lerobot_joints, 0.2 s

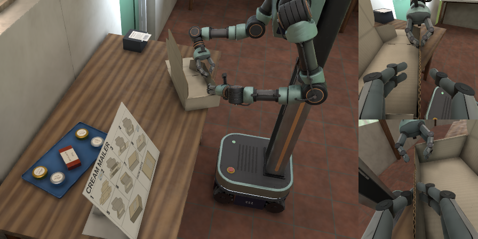R joints 11 -6 68 48 -108 -15, 368 -12 839, -43 75 -50, 89 43 -12, 0, tips 0 -9 144, 12 4 146, -12 7 146. L joints -34 10 111 71 -56 1, 313 100 851, 40 -77 -50, -90 -44 -4, 44, tips 0 31 146, 12 -30 147, -12 -30 146. Torso joints 797. Base. Camera 292 1480 1944, 10 -71 -70, -98 -19 5
{"right_j1.pos": 11.5, "right_j2.pos": -6.0, "right_j3.pos": 68.4, "right_j4.pos": 48.0, "right_j5.pos": -107.9, "right_j6.pos": -15.3, "right_grip.pos": 0, "right_thumb_x.pos": 0.0, "right_thumb_y.pos": -8.6, "right_thumb_z.pos": 144.3, "right_index_x.pos": 11.5, "right_index_y.pos": 3.9, "right_index_z.pos": 146.2, "right_middle_x.pos": -11.5, "right_middle_y.pos": 7.3, "right_middle_z.pos": 146.0, "left_j1.pos": -34.2, "left_j2.pos": 10.2, "left_j3.pos": 111.5, "left_j4.pos": 71.0, "left_j5.pos": -56.3, "left_j6.pos": 1.1, "left_grip.pos": 35, "left_thumb_x.pos": 0.0, "left_thumb_y.pos": 31.0, "left_thumb_z.pos": 145.8, "left_index_x.pos": 11.5, "left_index_y.pos": -29.5, "left_index_z.pos": 146.7, "left_middle_x.pos": -11.5, "left_middle_y.pos": -30.2, "left_middle_z.pos": 146.3, "t1.pos": 796.8, "forward.pos": 0.0, "left.pos": 0.0, "turn_left.pos": 0.0}

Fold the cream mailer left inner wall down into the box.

{"right_j1.pos": 11.4, "right_j2.pos": -6.0, "right_j3.pos": 68.0, "right_j4.pos": 47.7, "right_j5.pos": -107.6, "right_j6.pos": -15.6, "right_grip.pos": 0, "right_thumb_x.pos": 0.0, "right_thumb_y.pos": 15.7, "right_thumb_z.pos": 130.1, "right_index_x.pos": 11.5, "right_index_y.pos": -12.5, "right_index_z.pos": 137.8, "right_middle_x.pos": -11.5, "right_middle_y.pos": -11.0, "right_middle_z.pos": 137.6, "left_j1.pos": -32.2, "left_j2.pos": 6.3, "left_j3.pos": 109.3, "left_j4.pos": 67.8, "left_j5.pos": -57.8, "left_j6.pos": 0.4, "left_grip.pos": 35, "left_thumb_x.pos": 0.0, "left_thumb_y.pos": 31.0, "left_thumb_z.pos": 145.9, "left_index_x.pos": 11.5, "left_index_y.pos": -29.0, "left_index_z.pos": 145.9, "left_middle_x.pos": -11.5, "left_middle_y.pos": -30.2, "left_middle_z.pos": 146.2, "t1.pos": 796.6, "forward.pos": 0.0, "left.pos": 0.0, "turn_left.pos": 0.0}
